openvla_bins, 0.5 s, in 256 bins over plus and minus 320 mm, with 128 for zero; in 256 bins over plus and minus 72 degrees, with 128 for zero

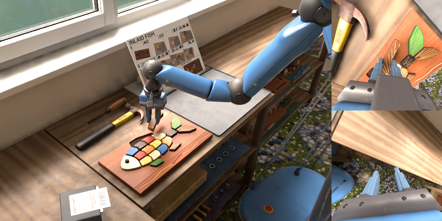R 659 -364 1653, -20 44 87, 17 -86 48, 42. L -49 36 1306, -1 81 59, 96 17 -21, 25. Base. Camera 876, 1 -81 -59

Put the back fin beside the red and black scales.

128 128 128 128 128 128 113 107 146 115 127 165 155 53 128 128 128
